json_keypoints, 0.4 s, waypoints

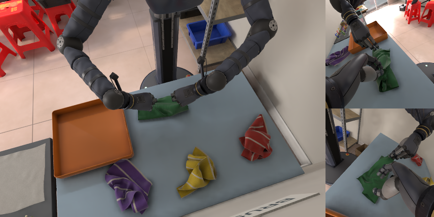R 404 -251 85, -20 0 -98, -1 100 0, 40, tips 15 20 124, 24 76 125, 6 73 125, -10 39 65, -22 39 59. L 421 -84 92, -31 1 -95, -1 100 1, 0, tips 19 -52 122, 23 -67 125, 6 -55 125, -10 -43 56, -22 -42 50. Base. Camera 829 -262 847, -44 10 -89, 28 96 -3
{"right": {"points": [428.6, -250.8, 202.3, 404.3, -281.1, 84.9, 403.9, -221.3, 84.8], "thumb": [15.1, 19.8, 124.3], "index": [23.9, 76.5, 125.4], "middle": [6.4, 72.8, 125.0], "ring": [-10.0, 39.5, 64.8], "little": [-21.6, 39.0, 58.9]}, "left": {"points": [458.6, -85.3, 206.4, 421.4, -74.2, 92.4, 421.5, -94.2, 92.1], "thumb": [18.7, -51.8, 122.3], "index": [23.0, -67.3, 124.5], "middle": [5.8, -55.2, 124.5], "ring": [-10.4, -42.6, 55.5], "little": [-21.9, -41.8, 50.5]}, "base": [0.0, 0.0, 0.000]}

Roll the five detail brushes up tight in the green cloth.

{"right": {"points": [387.2, -240.3, 188.8, 377.5, -273.5, 69.4, 377.1, -208.3, 69.1], "thumb": [14.9, 16.3, 124.0], "index": [23.9, 76.4, 125.3], "middle": [6.6, 77.3, 124.8], "ring": [-10.0, 40.2, 65.3], "little": [-21.4, 39.3, 59.1]}, "left": {"points": [458.4, -85.3, 206.4, 421.3, -74.2, 92.3, 421.5, -94.2, 92.1], "thumb": [16.8, -60.2, 118.4], "index": [22.8, -66.1, 124.0], "middle": [5.4, -49.9, 121.8], "ring": [-10.7, -42.7, 55.5], "little": [-21.0, -41.0, 51.1]}}
